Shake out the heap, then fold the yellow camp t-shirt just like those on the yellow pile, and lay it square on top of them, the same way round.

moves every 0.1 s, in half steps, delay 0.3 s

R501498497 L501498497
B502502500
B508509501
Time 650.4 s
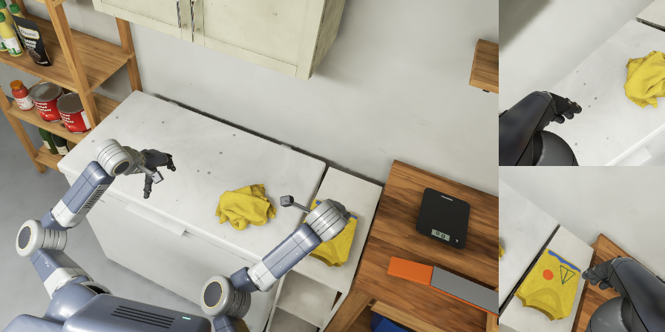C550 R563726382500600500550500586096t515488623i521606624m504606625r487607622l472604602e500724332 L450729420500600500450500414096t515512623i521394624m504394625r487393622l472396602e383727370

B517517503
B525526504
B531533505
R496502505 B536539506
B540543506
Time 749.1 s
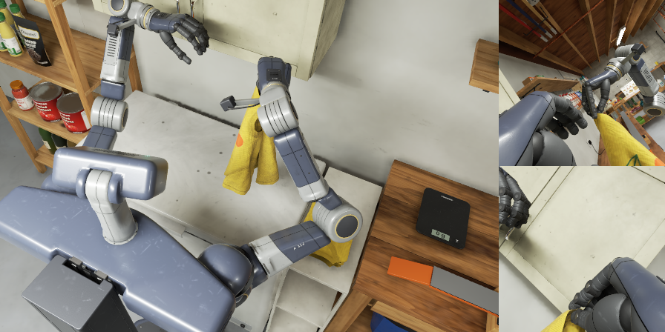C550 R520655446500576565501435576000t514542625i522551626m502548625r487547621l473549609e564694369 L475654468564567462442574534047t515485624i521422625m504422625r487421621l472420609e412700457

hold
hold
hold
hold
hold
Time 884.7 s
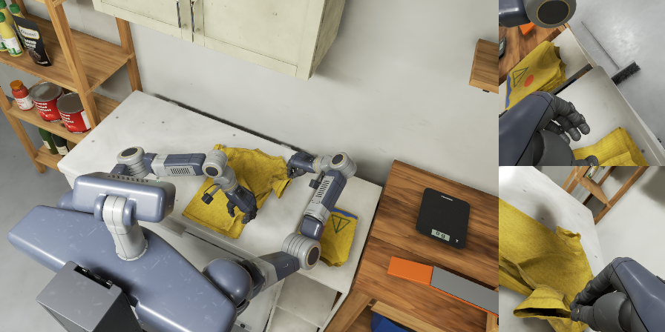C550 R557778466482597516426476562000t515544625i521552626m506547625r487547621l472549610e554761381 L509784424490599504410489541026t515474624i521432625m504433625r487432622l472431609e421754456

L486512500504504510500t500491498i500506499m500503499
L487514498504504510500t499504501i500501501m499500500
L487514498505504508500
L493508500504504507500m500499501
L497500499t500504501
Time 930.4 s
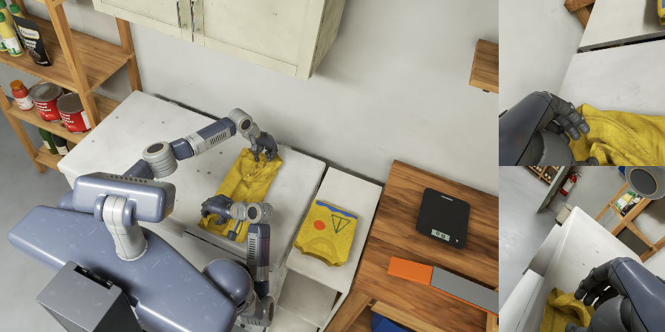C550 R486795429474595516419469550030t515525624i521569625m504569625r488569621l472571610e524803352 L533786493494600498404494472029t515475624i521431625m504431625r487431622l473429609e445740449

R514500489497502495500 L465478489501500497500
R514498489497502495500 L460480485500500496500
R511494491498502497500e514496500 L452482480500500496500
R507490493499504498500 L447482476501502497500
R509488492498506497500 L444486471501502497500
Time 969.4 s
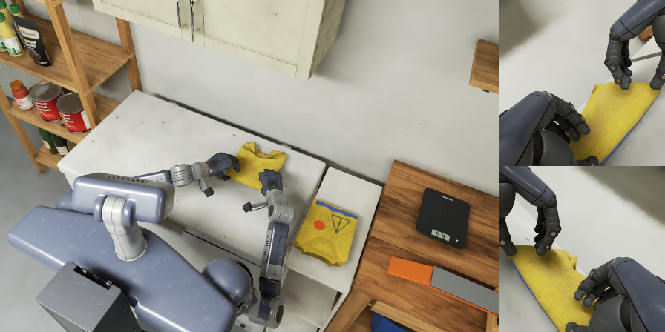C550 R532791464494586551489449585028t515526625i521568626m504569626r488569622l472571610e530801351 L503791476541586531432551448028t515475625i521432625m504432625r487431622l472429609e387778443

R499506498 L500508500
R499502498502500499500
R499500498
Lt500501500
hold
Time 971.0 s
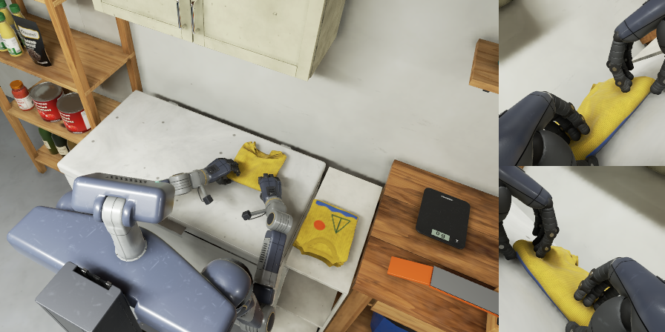C550 R532796464494582557490443582026t515527624i521568626m504568626r488568622l472570610e524804347 L503796477546582534435557451026t515474624i521432626m504433625r487432622l472430609e386785436

R497500499t500503500m500495500r500495500 L502500499t500497500i500506500m500506500r500506500l500505500
R498502501t500504500i500496500m500495500r500495500l500496500 L503502501t500496500i500507499m500506499r500506500l500505500
Ri500495500m500494499r500495500l500495500 Lt500496500i500507499m500506499r500506500l500505500
R498502501t499504500i500495500m500494500r500495500l500495500 L500502500t500496500i500507500m500506500r500506499l500505500
R499502503t499504500i500494500m500494500r500494500l500495500 L500502500t500495500m500505500r500507499l500505500
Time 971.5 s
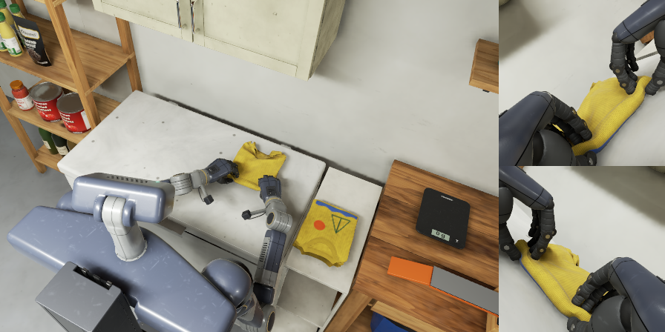C550 R531797465494582557490443582011t515532624i521559625m504558626r488560622l473560609e524804347 L504797477546582534435557451012t515468624i521441626m504441626r487442622l472438609e387786436

Rt499505500i500493499m500494499r500494500l500494500 Lt499494500i500508499m500506500r500506499l500505500
Rt499506500i500492499m500493499r500494500l500495500 Li500508498m500507499l501505500
Rt500507498i499494498m500496498r500495499l500496500 Lt500491498i499508498m501504498l501505500
Rt501520493i498487495m501492496 Lt501478493i498514495m501508496
Rt503533486i498481492m502488494 Lt503467486i497520491m501511494
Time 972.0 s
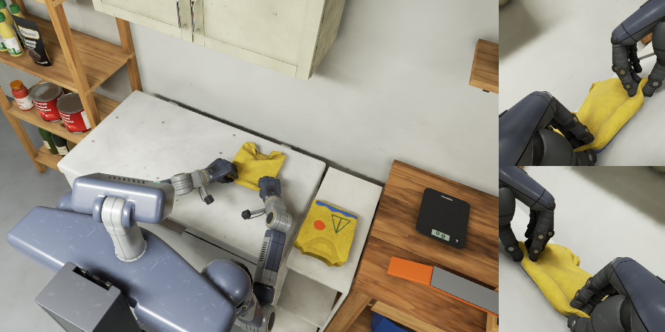C550 R531797465494582557490443581004t515535625i521554626m504553627r487552622l472553609e525803347 L504797477546582534435558451004t516466625i522446627m504446627r487451622l472446609e387786436

Rt504537483i498480491m502487494 Lt504464483i497522490m501512494
hold
L500502500
hold
hold
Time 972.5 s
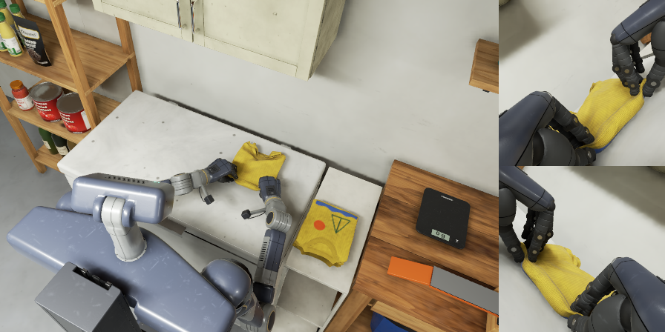C550 R531797466494582557490443581001t515535626i520551626m507552627r487549622l472549609e525803347 L504797477546582534435558451001t515464625i522448626m503447627r487452622l473451609e387786436

Ri497481491
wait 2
R499494498497500502500 L500494500498500501500
R500482500495500503500 L501484502495500503500
R503468501494500501500 L501470502493500504500
R504458502492500503500 L501458502492500503500e503456538
R501454502492500503500 L500454500492500503500
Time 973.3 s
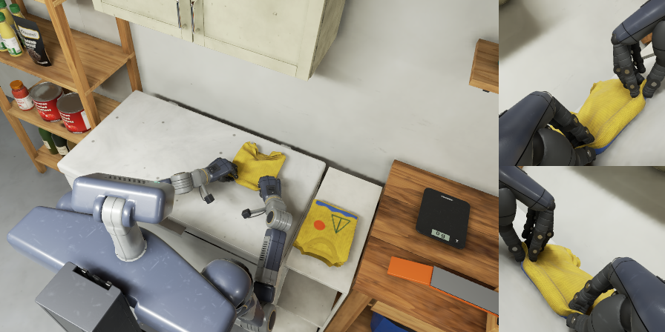C550 R531796466493583555491444582001t517535625i523551626m509552627r487549622l472549609e525803348 L505796478546582534434557450001t516463625i522448626m505447627r487452622l473451609e387785437

R500454500493500504500 L500454500492500503500
R502454499492500505500 L500454500490500504500
R502454499490500504500e541468528 L500454500492500505500
R500454500492500503500 L500456500493500504500
R502454499492500503500 L498456501492500503500
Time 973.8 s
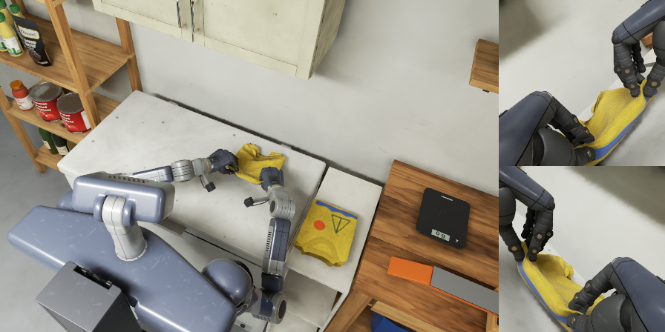C550 R532786466490586549492450586001t517535625i523551626m509552627r487548622l472549609e533799354 L505785478543586527433551446001t516463625i522448626m505448627r487452622l473451609e388775445

R499454498493500504500 L499454498492500503500e505454523
R499454498493500504500 L499454498492500503500
R500456500490500504500 L497456499490500504500
R500456500490500504500 L498456501492500505500
R500456500492500503500 L500456500493500504500
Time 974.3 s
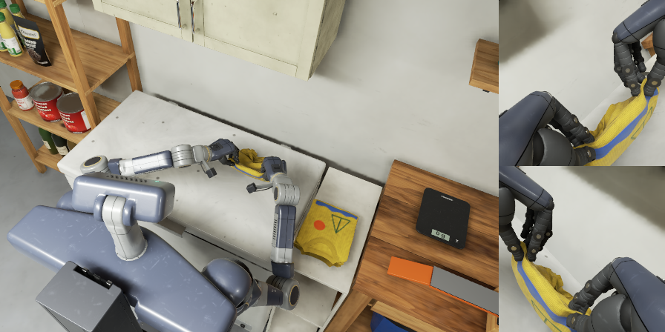C550 R532773466487590542494457590001t517535625i523551626m509552627r487548622l472549609e542790362 L505773478540589520431544442001t516463625i522448626m505448627r487452622l473451609e390763452

R501454497492498503500 L499456498492500503500
R500454496492500503500 L498454497492500503500
R498454497493500504500 L497454495492502503500e509462511
R499454494493500504500 L496454493493502504500e509458511
R496452490494500501500 L496452490495500503500e512464509
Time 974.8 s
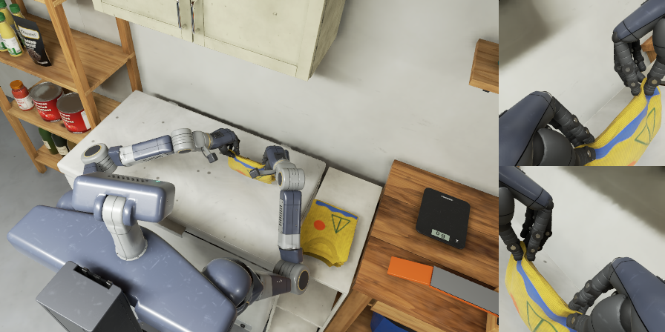C550 R532761466484592535495464593001t517535625i523551626m509552627r487548622l472549609e549780370 L505762478537592513430537439000t515463625i522448626m505448627r487452622l473451609e393753457

R493452485494500501500 L497452488494500501500e509468506
R494454483493502504500 L493454485494500501500
R493460481492502503500 L491458482495500503500
R490466480494500501500 L491466482495500503500
R489474479497500502500 L490472480495500503500
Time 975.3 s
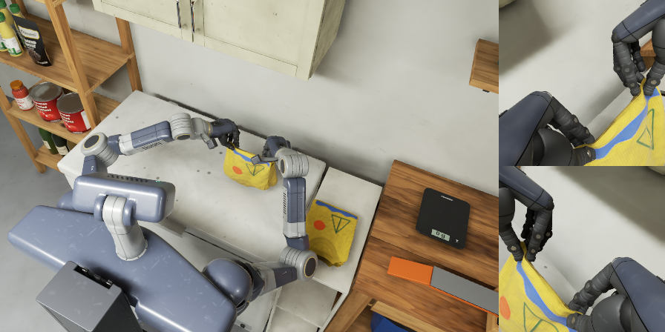C550 R531749464481594529496470595001t517535626i523551626m509552627r487548622l472549609e553770376 L504749476534594506428531437000t515463625i522448626m505448627r487452622l473451609e395743459

R490478476 L490478476497502502500
R488480470 L486480471
R484482463e511492491 L483482466
R480486461 L481484462
R481488458 L479486459
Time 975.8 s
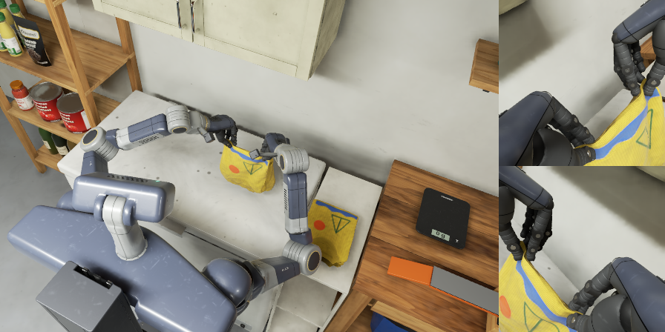C550 R529741458480595525498474596001t517535626i523551626m509552627r487548622l472549609e555764378 L501741471532595502427526437000t515463625i522448626m505448627r487452622l473451609e396737460

R480488456498502501500 L478488457e487488498
R479490454 L480490456e487488498
R480492456 L480494456500502500500e492494498
R481496458 L481496458e490498499
R480498461e511496484 L480498461e492496498
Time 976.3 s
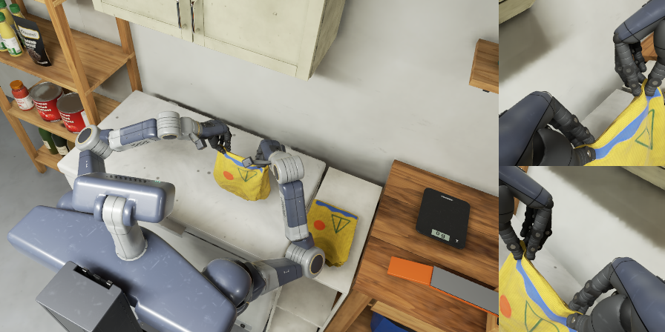C550 R524738447480595525499474596001t517535626i523551626m509552627r487548622l472549609e557763376 L496738460532595502427527437000t515463625i522448626m505448627r487452622l473451609e393734459

R480498461e523488472 L480498461e493496500
R482498459e527484467 L482498459e494496499
R481498458e525484468 L482500459e494494499
R481498458e523482469 L482498459
R480500461e522480467 L480498461
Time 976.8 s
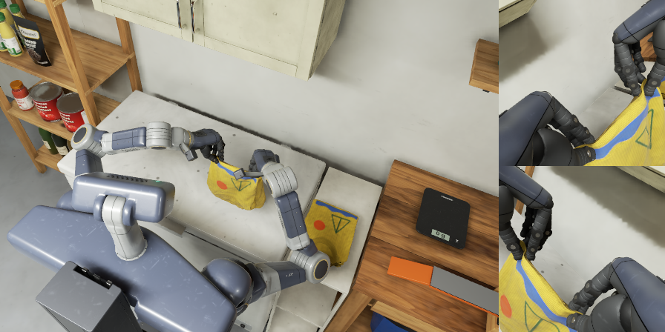C550 R518737436480595525499474596001t517535626i523551626m509552627r487548622l472549609e560762372 L491737449533594502427527437000t515463625i522448626m505448627r487452622l473451609e391733459

R482498464e514484477 L482498464
R485498469e512486481 L485498469
R488498477500500500500e513484480 L488500477
R492500484e510486482 L491500482
R495500489
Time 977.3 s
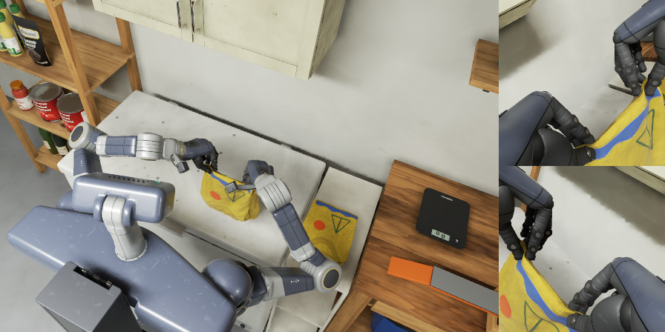C550 R514737426480595525499474597001t517535626i523551626m509552627r487548622l472549609e566757364 L486737439533595502427527437000t515463625i522448626m505448627r487452622l473451609e390730459

hold
R499498498
hold
hold
L498498497
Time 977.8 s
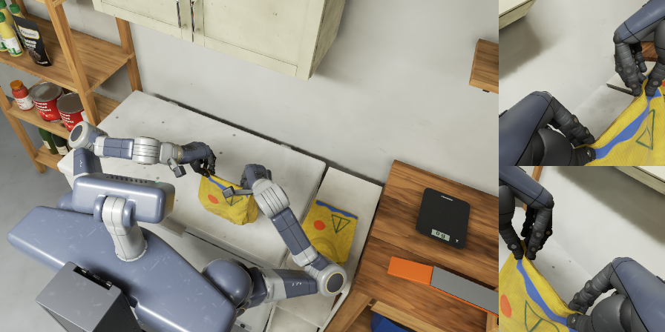C550 R512737423480595525499474597001t517535626i523551626m509552627r487548622l472549609e568755360 L485737436532595502427527437000t515463625i522448626m505448627r487452622l473451609e390729459

hold
hold
hold
hold
hold
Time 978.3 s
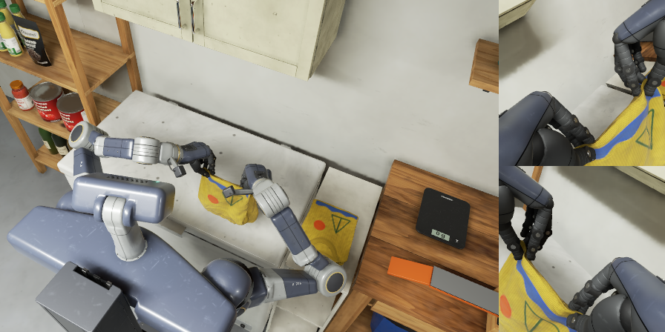C550 R512737423480595525499474597001t517535626i523551626m509552627r487548622l472549609e568755360 L485737436532595502427526437000t515463625i522448626m505448627r487452622l473451609e390729459

hold
hold
hold
hold
hold
hold
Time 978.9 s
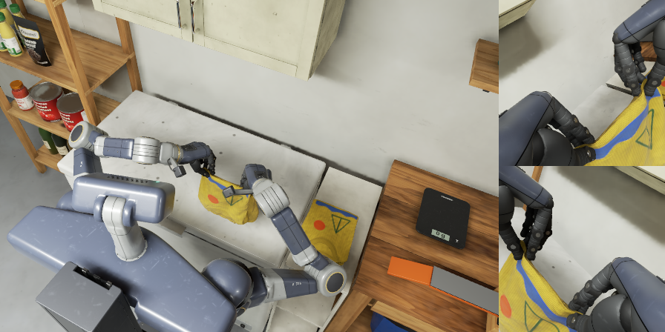C550 R512737423480595525499474597001t517535626i523551626m509552627r487548622l472549609e568755360 L485737436532595502427526437000t515463625i522448626m505448627r487452622l473451609e390729459

R496490493502500499500 L496492493502502499500
R493482488 L493484488
R492480486503500498500 L492480486503500498500
R492480486 L492480486
R492480486503502498500e507472496 L492480486503500498500
R493482488e510472489 L492482486
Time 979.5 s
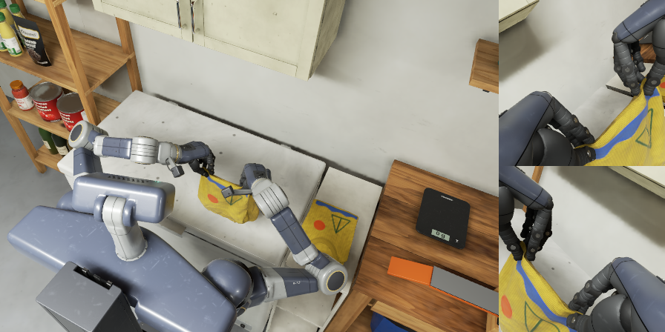C550 R512735422480594526499473596001t517535626i523551626m509552627r487548622l472549609e568753361 L484735435533594503426528438000t515463625i522448626m505448627r487452622l473451609e390728459

R495490492502500499500 L494488490
R498496497
hold
hold
hold
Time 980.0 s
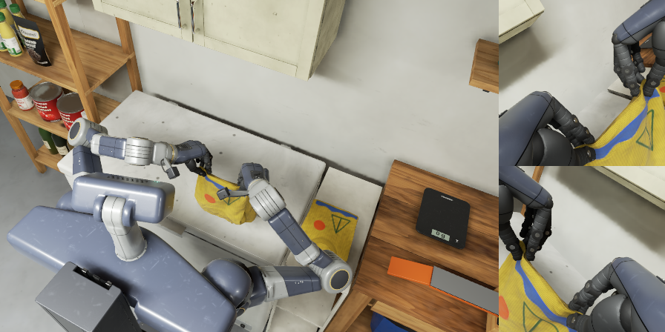C550 R510731419482594529499470596001t517535626i523551626m509552627r487548622l472549609e570747360 L483731432534594505427530439000t515463625i522448626m505448627r487452622l473451609e390725458

hold
hold
hold
B500495500
B500486500
